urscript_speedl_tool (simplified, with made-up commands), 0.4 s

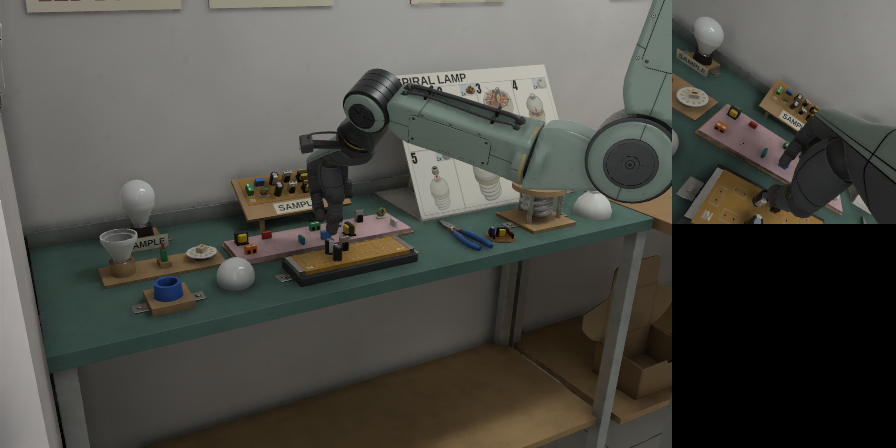R -14 397 1023, -2 100 5, -37 -6 93, 16, tips 19 31 149, 21 81 150, 8 52 90, -13 49 80. Base. Camera 472, 0 37 93, 100 -1 0

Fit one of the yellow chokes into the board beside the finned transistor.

speedl(in_tool([0.181, 0.137, 0.008, -0.03, 0.00, -0.01]), a=5)
rq_move(218)
set_thumb([0.000, 0.000, 0.000])
set_index([0.000, 0.000, 0.000])
set_middle([0.000, 0.000, 0.000])
set_ring([0.000, 0.000, 0.000])
set_base([0.000, 0.000, 0.000])
